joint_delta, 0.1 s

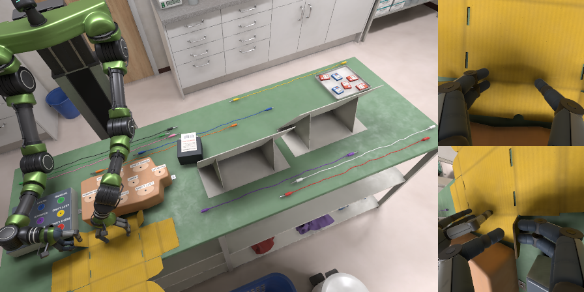R joints 15 41 59 77 -92 88, 743 -198 47, 26 55 -80, -7 -81 -58, 19, tips 0 -19 130, 12 19 131, -12 16 130. L joints -18 51 48 33 -75 96, 773 -54 22, 31 2 -95, -6 -100 -4, 76, tips 0 50 146, 12 -45 147, -12 -43 147. Torso joints 533. Base. Camera 1289 301 1078, -57 17 -81, 41 91 -9

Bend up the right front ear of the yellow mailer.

R501497493498496490494t500505500i500495500m500500500 L520494560543444520502t500502500i500502500m500501501 B500500500
